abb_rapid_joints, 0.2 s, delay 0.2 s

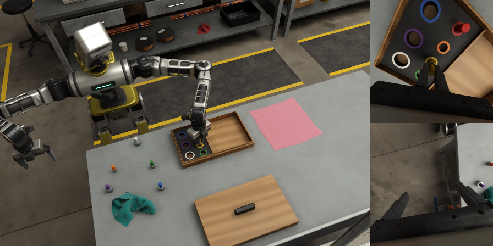R joints 112 70 -92 107 -77 106 -142, 390 -340 212, 0 0 -100, 0 100 0, 110. L joints 79 70 -80 99 -94 90 -129, 431 377 64, 0 0 -100, -38 92 0, 14. Torso joints 361. Base. Camera 1214 143 1238, -61 13 -78, 30 95 -8
T_ROB_R: MoveAbsJ [111.8,70.3,-91.6,106.9,-77.2,105.7,-141.6], vmax, fine, tool0;
T_ROB_R: g_MoveTo 110.0;
T_ROB_L: MoveAbsJ [78.8,70.0,-80.1,98.7,-93.9,90.1,-129.1], vmax, fine, tool0;
T_ROB_L: g_MoveTo 14.1;
Set_torso [360.7];
Set_base [0.0,0.0,0.0];

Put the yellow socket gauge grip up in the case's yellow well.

T_ROB_L: MoveAbsJ [77.6,70.0,-80.6,98.6,-94.7,88.6,-129.1], vmax, fine, tool0;
T_ROB_L: g_MoveTo 0.0;
